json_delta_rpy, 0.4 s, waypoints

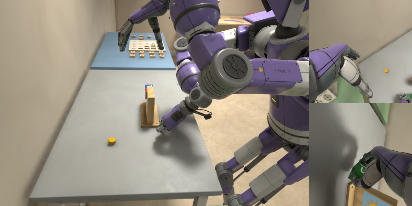R 448 -66 64, 26 -64 -73, 75 61 -27, 37, tips 15 21 124, 24 73 125, 6 73 125, -10 43 56. L 555 23 450, 0 0 -100, -100 0 0, 96, tips 15 12 123, 21 -106 124, 4 -106 125, -13 -107 122. Base. Camera 568 675 655, -8 -84 -53, -100 7 4

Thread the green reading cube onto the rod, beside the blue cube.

{"right": {"position": {"x": -11.4, "y": -96.1, "z": 0.9}, "rotation": {"roll": -18.6, "pitch": 5.2, "yaw": 18.3}, "grip": 0.23, "thumb": {"thumb_x": 1.7, "thumb_y": 18.7, "thumb_z": -4.0}, "index": {"index_x": -0.8, "index_y": -9.1, "index_z": -1.9}, "middle": {"middle_x": 0.4, "middle_y": -8.9, "middle_z": -3.0}, "ring": {"ring_x": 0.0, "ring_y": 0.1, "ring_z": 0.0}}, "left": {"position": {"x": 0.0, "y": 0.0, "z": 0.4}}}
